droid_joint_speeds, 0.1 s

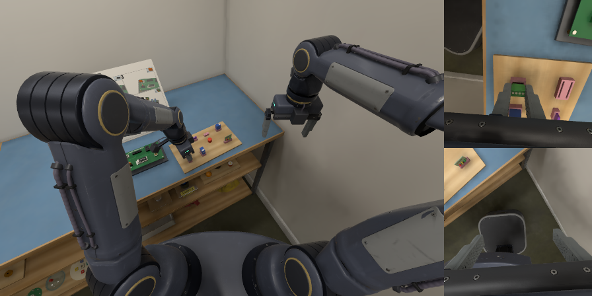R joints -9 9 10 95 -21 83 22, 403 -190 252, 0 0 -100, 0 -100 0, 110. L joints -35 37 -34 105 8 40 122, 462 136 46, 6 -10 -99, 85 53 0, 21. Torso joints 447. Camera 47 -1 652, 60 0 -80, -1 -100 0

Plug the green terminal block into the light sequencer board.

[0.00, 0.00, 0.00, 0.00, 0.00, 0.00, 0.00, 0.00, -0.01, -0.19, -0.04, -0.06, -0.17, 0.24, -0.20, 1.00, 0.001]
